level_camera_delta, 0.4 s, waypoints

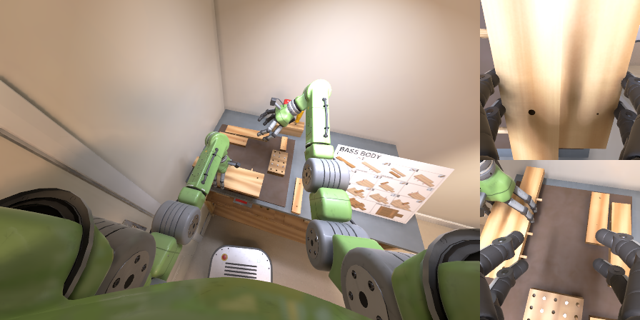R 104 531 523, -66 75 6, 10 0 99, 76, tips 18 -46 146, 18 46 147, -18 46 147, -18 -46 147. L -83 728 390, 2 100 -2, -30 -1 -95, 120, tips 19 69 147, 18 -67 147, -18 -67 147, -18 68 147. Base. Camera 794, 0 84 55, 100 0 0

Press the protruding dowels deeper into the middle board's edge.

R501500501500501500499t500499500i500500500m500501500r500500500 L500518500500500500485t500464503i499548500m499560496r499431494 B500500500
